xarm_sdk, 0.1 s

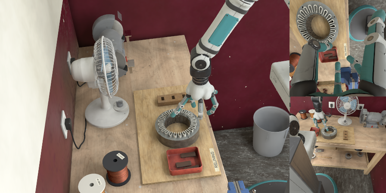R 443 -79 196, 1 0 -100, -43 90 0, 56, tips 0 -37 147, 109 -35 133, 21 29 147, -21 29 147, -104 -34 136. Camera 707 1025 1288, -4 -75 -66, -99 13 -9
arm.set_servo_cartesian([442.6, -79.3, 196.5, -179.9, 0.4, -154.5])
arm.set_gripper_position(301)
arm.move_thumb(0.0, -36.6, 146.5)
arm.move_index(108.9, -35.4, 132.9)
arm.move_middle(21.1, 29.0, 146.9)
arm.move_ring(-21.0, 28.8, 146.6)
arm.move_little(-104.5, -34.4, 136.4)

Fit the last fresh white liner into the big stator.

arm.set_servo_cartesian([426.2, -75.6, 218.0, -180.2, 0.1, -154.5])
arm.set_gripper_position(306)
arm.move_thumb(0.0, -37.1, 146.5)
arm.move_index(112.9, -36.4, 128.8)
arm.move_middle(20.7, 28.6, 146.9)
arm.move_ring(-21.2, 29.2, 146.5)
arm.move_little(-108.6, -35.8, 132.1)
